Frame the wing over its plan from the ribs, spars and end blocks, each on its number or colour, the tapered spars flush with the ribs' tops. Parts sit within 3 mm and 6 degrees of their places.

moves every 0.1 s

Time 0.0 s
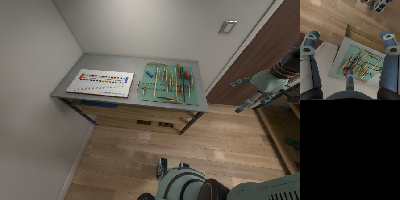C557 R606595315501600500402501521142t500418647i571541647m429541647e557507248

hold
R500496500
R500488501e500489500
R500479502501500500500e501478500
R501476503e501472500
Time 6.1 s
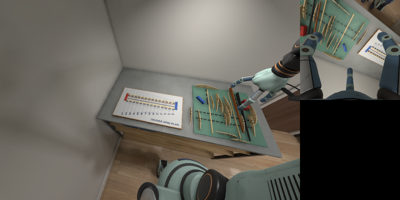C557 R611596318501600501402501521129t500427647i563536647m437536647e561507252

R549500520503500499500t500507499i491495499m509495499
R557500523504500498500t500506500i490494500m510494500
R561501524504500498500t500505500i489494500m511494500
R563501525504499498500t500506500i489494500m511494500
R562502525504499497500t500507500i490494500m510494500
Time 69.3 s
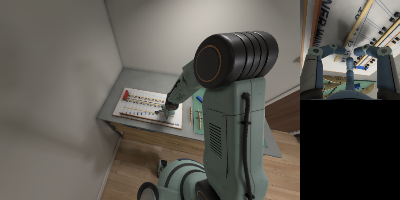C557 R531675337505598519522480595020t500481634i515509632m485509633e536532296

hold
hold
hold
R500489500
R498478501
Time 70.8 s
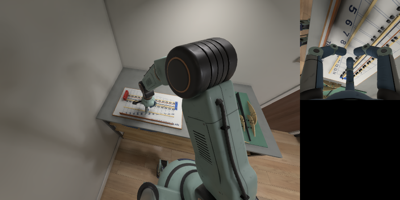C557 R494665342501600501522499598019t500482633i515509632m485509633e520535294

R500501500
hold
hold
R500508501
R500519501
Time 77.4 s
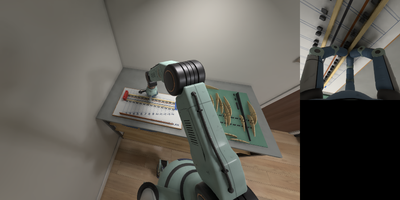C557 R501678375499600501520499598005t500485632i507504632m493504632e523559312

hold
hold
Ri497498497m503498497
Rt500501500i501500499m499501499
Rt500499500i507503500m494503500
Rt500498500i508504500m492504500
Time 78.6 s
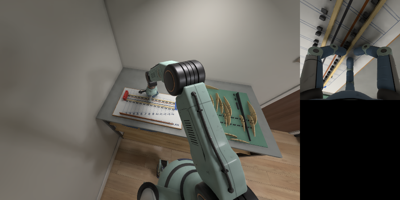C557 R501678375499600501520499598019t500482632i515509633m485509632e523559312

R500490500t500488502i510506500m490506501
R500479500t500484504i518510506m482510507
R500469499t500483506m484509507
R500464499i510506505
R500467500
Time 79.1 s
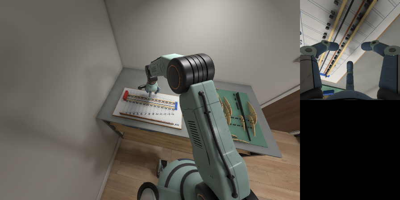C557 R501664375499600502520499598058t500463639i533519639m468518639e524551308

R500476500t500497502i501501501
R500488500
Rt500499500
Rt500501499
hold
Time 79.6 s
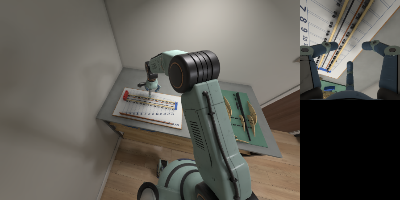C557 R501659374499600501520499598060t500462640i533519640m467519639e525547306

Rt500500501
Rt500494504i505503504m495503504
Rt500480508i517510508m485509507
Rt500468508i527515508m470517508
Rt500467503i527515504m470517504
Ri522512499m481511500
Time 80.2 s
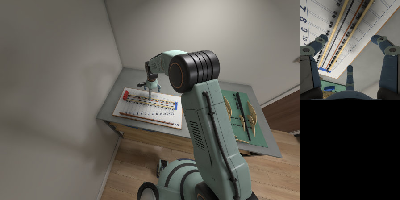C557 R501660374499600501520499598122t500430649i559534649m440535649e525548306

Ri512507498m489506498
Rt500494498
Rt500496499
hold
hold
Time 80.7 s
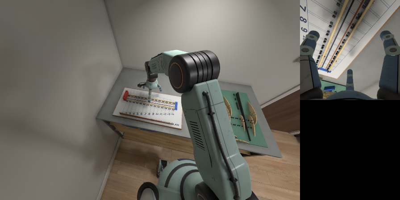C557 R501660374499600501520499598142t500418646i571540647m429541647e525548306

R510500495t500506501i495498500m505497500
R521500488499500500500t500513500i490495500m510494500
R534500481499501500500t500512500i491495500m510495500
R545500475t500509499i492495499m509495499
R552499471499501500500t500506499i491495499m509495499
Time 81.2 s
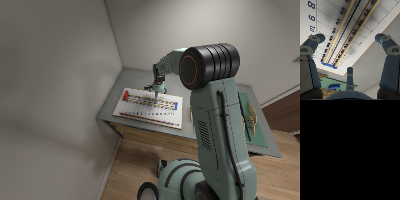C557 R515660366499600501521500598121t500431647i560535647m441534647e532540303

R555499469t500505500i491495500m510495500
R556500468499502499500t500505500i490494500m511494500
R556500468499502499500t500507500i490494500m511494500
R557500468t500508500i490494500m510494500
R557500468499501499500t500508500i490494500m510494500
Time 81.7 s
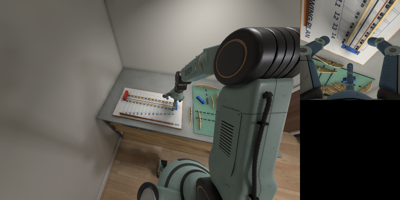C557 R545659349499600500523501597091t500442646i545526647m456525646e548529294

R557500468498502499500t500508500i490494500m510494500
R557500469t500508500i490494500m510494500
R556500469499501500500t500509500i490494500m510494500
R556500469499502500500t500512500i489494500m510494500
R557500468t500512500i489494500m510494500
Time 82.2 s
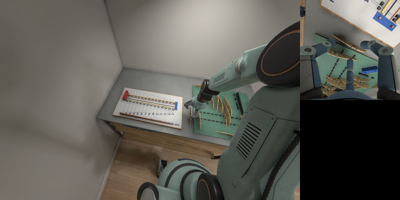C557 R576659331498600498526502596059t500456647i530517647m471517647e564524286

R557500468499501499500t500512500i489494500m510494500
R556500469499501499500t500512500i489494500m510494500
R556500469498502499500t500512500i495497500m505497500
R557500469t500512500i495497500m505497500
R558500469499501499500t500506500i498499499m502499499
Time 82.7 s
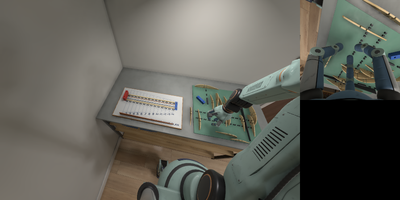C557 R606659313498600497529504596028t500475647i518510647m482510647e579523278

R558501468499502499500t500505498i489494496m510494496
R555501469t500505500i499499500m501499500
R548503474499501499500t500507498i493495497m507496497
R538508480499501499500t500502501i504502502m497502502
R522515489
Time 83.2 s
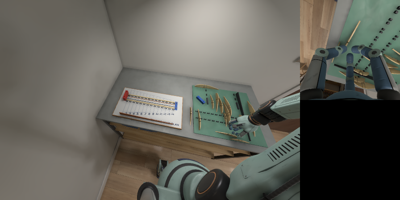C557 R633661297498600496531504595012t500483645i511506645m489506645e594526271

R507518497
R501512501
hold
hold
R500500500
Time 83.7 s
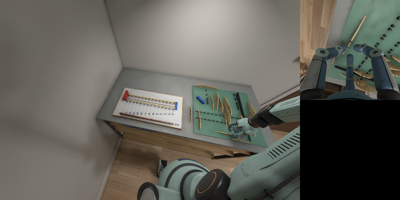C557 R635666296499600495531505595019t500482647i516509647m485509647e597530273

R500502500
R500508500
R500515500499500500500
R500517500
R499515500
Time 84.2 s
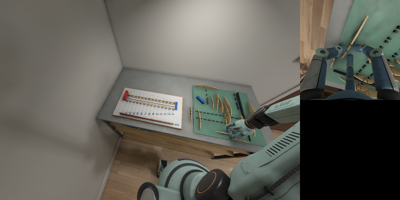C557 R635672296499600494531506595019t500482647i516509647m485509647e600533275

R499513500
R500512499
R500507499
R500502500
hold
Rt500505500i495497500m505497500
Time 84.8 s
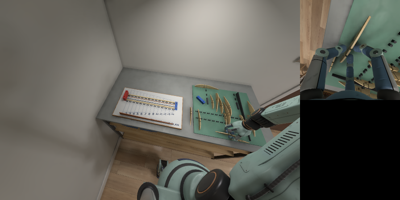C557 R635676296499600495531505595019t500482647i515509647m485509647e602536277

hold
Rt500505500i494497500m505497500
Rt500505500i494497500m505497500
Rt500505500i494497500m505497500
Rt500500499i496498499m501499499
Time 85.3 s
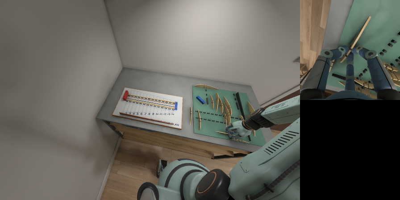C557 R635676296499600495531505595005t500488648i508506648m492505648e602536277

Rt500506497i493495495m507495495
Rt500512493i487491490m513491490
Rt500517491i484489487m518489487
Rm516489488
Ri486489489m517490488
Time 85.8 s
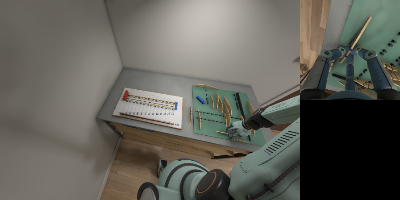C557 R635676296499600495531505595000t500489646i505504645m494504645e602536277

Rt500514492i484489488
hold
R500498500
R500490500
R499479501
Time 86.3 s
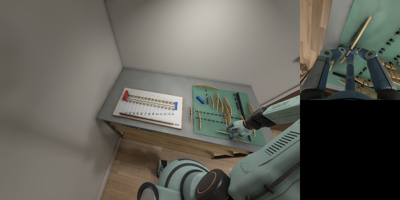C557 R634673296499600495531505595000t500489646i505504645m494504645e601535276

R495469503500498500500
R487466507500494500500
R470474517500487500500
R454484526500481500500
R446493530500477501500
